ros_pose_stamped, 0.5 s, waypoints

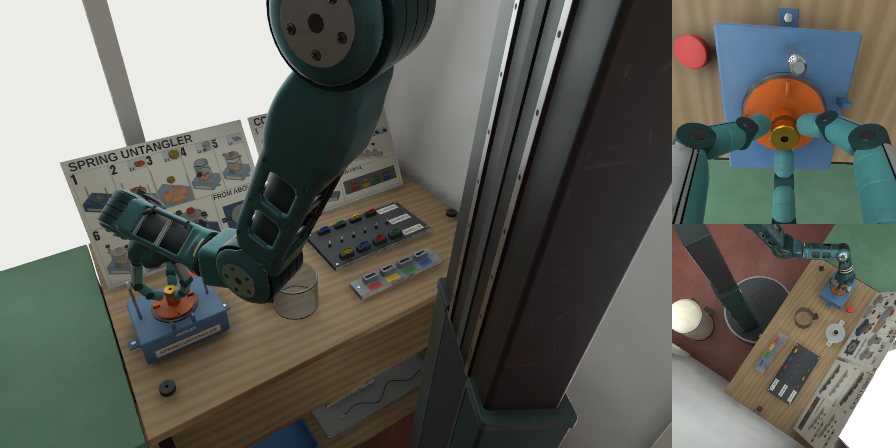R 415 -276 108, -1 1 -100, -6 100 1, 27, tips 0 -22 152, 19 11 152, -18 11 152. Base. Camera 107 386 759, -3 -80 -60, -100 4 0
pose: {position: {x: 0.4148, y: -0.2764, z: 0.1078}, orientation: {x: 0.030, y: -1.000, z: -0.003, w: 0.007}}
gripper: {position: 0.0268}
thumb: {thumb_x: 0.0000, thumb_y: -0.0222, thumb_z: 0.1522}
index: {index_x: 0.0188, index_y: 0.0109, index_z: 0.1518}
middle: {middle_x: -0.0183, middle_y: 0.0106, middle_z: 0.1518}
base: {forward: 0.0000, left: 0.0000, turn_left: 0.000}

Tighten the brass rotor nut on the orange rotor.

pose: {position: {x: 0.4140, y: -0.2766, z: 0.1081}, orientation: {x: 0.309, y: -0.951, z: 0.003, w: 0.003}}
gripper: {position: 0.0275}
thumb: {thumb_x: 0.0000, thumb_y: -0.0228, thumb_z: 0.1522}
index: {index_x: 0.0200, index_y: 0.0110, index_z: 0.1522}
middle: {middle_x: -0.0191, middle_y: 0.0109, middle_z: 0.1514}
base: {forward: -0.0002, left: 0.0000, turn_left: 0.000}
